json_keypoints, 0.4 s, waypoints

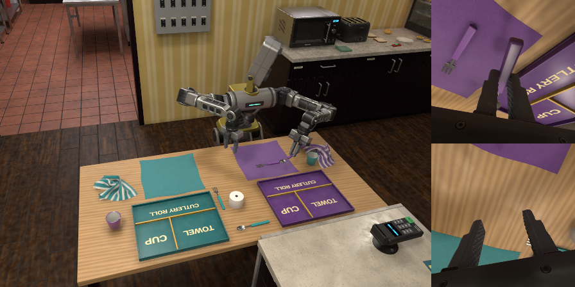R 424 -261 152, 0 0 -100, 87 49 0, 50. L 486 76 99, 16 -37 -92, 91 41 0, 13. Base. Camera 1708 -798 1178, -77 27 -58, 30 95 4
{"right": {"points": [423.8, -261.4, 272.4, 393.6, -278.4, 152.3, 454.3, -244.0, 152.4]}, "left": {"points": [466.7, 119.8, 208.7, 501.3, 82.3, 98.9, 471.2, 69.0, 98.9]}, "base": [0.0, 0.0, 0.000]}

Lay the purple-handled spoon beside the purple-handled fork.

{"right": {"points": [423.9, -261.6, 272.5, 393.7, -278.6, 152.4, 454.4, -244.2, 152.5]}, "left": {"points": [417.9, 24.2, 172.7, 434.8, -23.1, 62.7, 406.3, -24.6, 62.7]}}
